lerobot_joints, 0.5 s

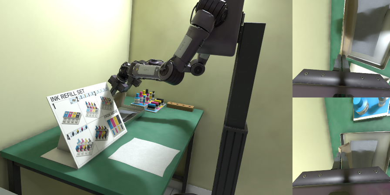R joints 15 11 -23 79 -6 -60 -60, 617 -149 162, 52 0 -85, -85 -1 -52, 3. L joints 22 7 -37 74 0 -62 128, 616 63 161, 52 0 -85, -85 -1 -52, 2. Torso joints 945. Base. Camera -45 1200 499, 34 -91 -25, -92 -37 9
{"right_j1.pos": 15.5, "right_j2.pos": 10.8, "right_j3.pos": -23.1, "right_j4.pos": 79.3, "right_j5.pos": -6.1, "right_j6.pos": -60.0, "right_j7.pos": -60.0, "right_grip.pos": 2, "left_j1.pos": 22.1, "left_j2.pos": 7.3, "left_j3.pos": -37.1, "left_j4.pos": 73.8, "left_j5.pos": 0.1, "left_j6.pos": -61.9, "left_j7.pos": 128.2, "left_grip.pos": 2, "t1.pos": 944.9, "forward.pos": 0.0, "left.pos": 0.0, "turn_left.pos": 0.0}

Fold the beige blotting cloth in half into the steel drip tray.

{"right_j1.pos": 18.4, "right_j2.pos": 9.8, "right_j3.pos": -24.0, "right_j4.pos": 72.5, "right_j5.pos": -5.4, "right_j6.pos": -55.8, "right_j7.pos": -60.2, "right_grip.pos": 0, "left_j1.pos": 24.5, "left_j2.pos": 5.5, "left_j3.pos": -37.3, "left_j4.pos": 66.7, "left_j5.pos": 0.7, "left_j6.pos": -57.6, "left_j7.pos": 127.6, "left_grip.pos": 0, "t1.pos": 944.9, "forward.pos": -0.1, "left.pos": -0.2, "turn_left.pos": 0.0}
